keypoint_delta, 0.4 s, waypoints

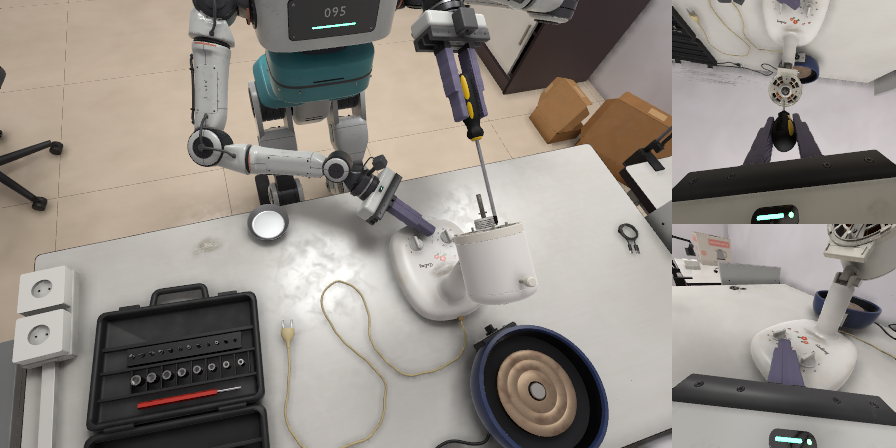R 274 787 423, 85 33 -42, -44 -1 -90, 0. L 261 467 479, 25 41 -88, 90 23 36, 33. Camera 845, 6 88 48, 100 -7 0

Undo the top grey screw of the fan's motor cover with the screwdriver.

R499514499496513501496513501 L501501498469478481531524520
